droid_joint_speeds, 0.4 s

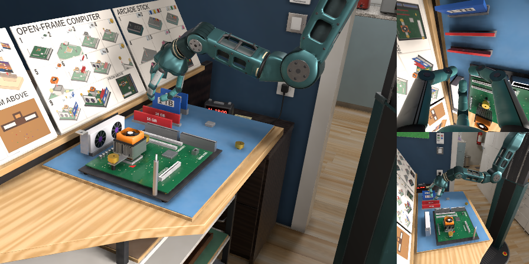R joints 28 10 93 -25 -48 -137, 509 -263 129, 35 -16 -92, -46 83 -32, 27, tips 0 -22 152, 19 11 153, -19 11 153. Torso joints 825. Base. Camera 478 946 563, -8 -91 -41, -100 5 7

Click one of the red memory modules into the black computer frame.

[0.41, 0.33, -0.67, 0.45, 0.20, -0.52, 0.82, 0.000, 0.000, 0.000, 0.000, 0.000, 0.000, 0.000, 0.000, 0.000, 0.000, 0.000, 0.000, 0.000]
